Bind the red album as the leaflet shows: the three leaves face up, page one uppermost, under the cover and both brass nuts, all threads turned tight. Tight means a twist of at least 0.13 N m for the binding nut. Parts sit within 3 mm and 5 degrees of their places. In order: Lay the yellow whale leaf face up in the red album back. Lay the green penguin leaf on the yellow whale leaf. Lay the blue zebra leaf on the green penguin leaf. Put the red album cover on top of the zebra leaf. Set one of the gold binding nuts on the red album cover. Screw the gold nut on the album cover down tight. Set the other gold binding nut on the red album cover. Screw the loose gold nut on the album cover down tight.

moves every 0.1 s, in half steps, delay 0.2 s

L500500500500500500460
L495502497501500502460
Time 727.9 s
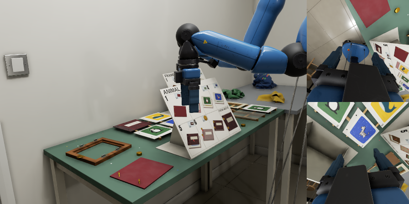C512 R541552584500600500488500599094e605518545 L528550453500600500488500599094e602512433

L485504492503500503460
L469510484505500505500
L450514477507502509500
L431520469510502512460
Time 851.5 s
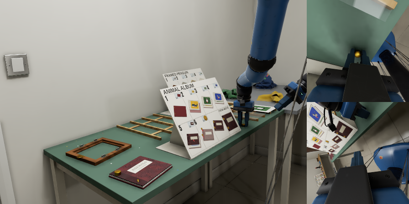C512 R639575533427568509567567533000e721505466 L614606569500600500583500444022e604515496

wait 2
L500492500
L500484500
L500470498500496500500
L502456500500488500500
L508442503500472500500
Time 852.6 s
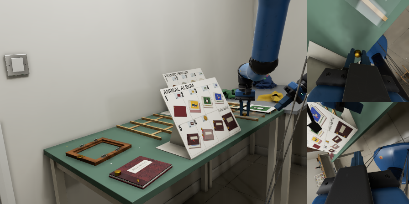C512 R639575533427568509567567533000e721505466 L616587570500600501597500476022e604517491

L527420508498408500500
L523430508498418500500
L517442507500434500500
L514460504500452500500
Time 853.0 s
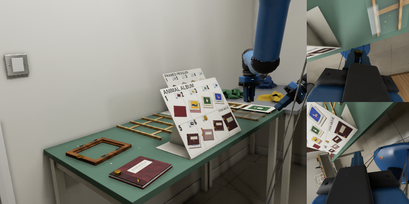C512 R639575533427568509567567533000e721505466 L622570572500600500591500542022e606516493

L508476501500470500500
L504488501500486500500
hold
hold
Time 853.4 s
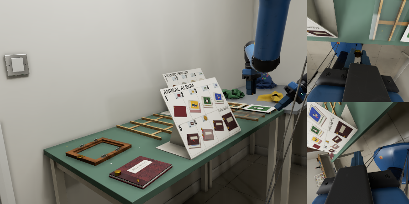C512 R639575533427568509567567533000e721505466 L624564572500600500577500563022e607516494

hold
B500502500
B499506502
B497511503
B496517505
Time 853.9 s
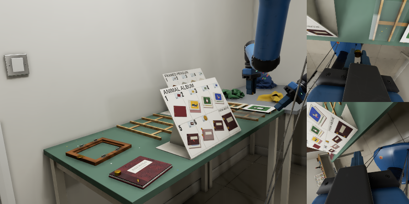C512 R638575533427568509566567533000e720505465 L623564572500600500577500563022e606516494

B495523507
B494528508
B492533509
B491537511
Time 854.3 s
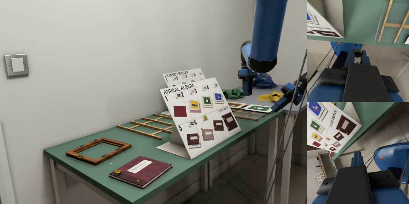C512 R628575524427568507566567535000e713505460 L612564562500600500576500565022e598516486

B491541512
B490544513
B489548514
B488550515
